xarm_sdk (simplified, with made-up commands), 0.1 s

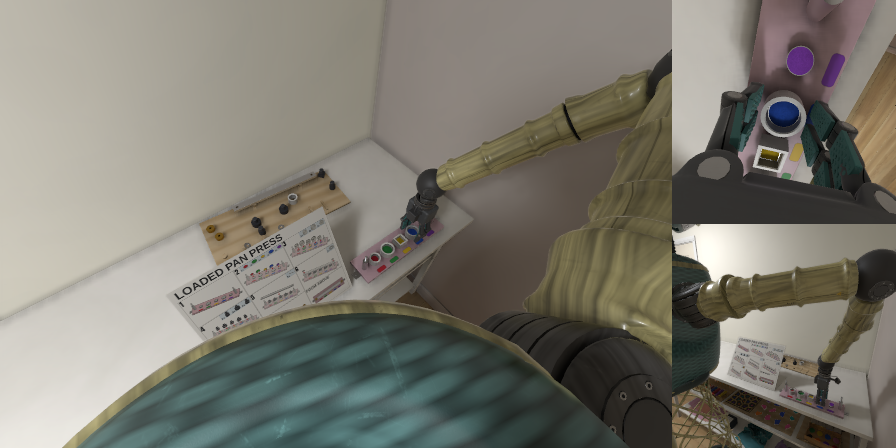R 547 -474 44, 1 0 -100, -96 -29 -1, 56. Base. Head -20 54. Camera 119 -27 853, 55 -20 -81, -34 -94 0
arm.set_servo_cartesian([547.5, -473.8, 43.7, -179.7, 0.0, -73.4])
arm.set_gripper_position(421)
base.move(0.0, 0.0, 0.0)
head.move(-20.1, 54.3)

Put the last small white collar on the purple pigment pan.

arm.set_servo_cartesian([548.3, -472.6, 45.1, -179.6, -0.1, -73.5])
head.move(-20.2, 54.3)
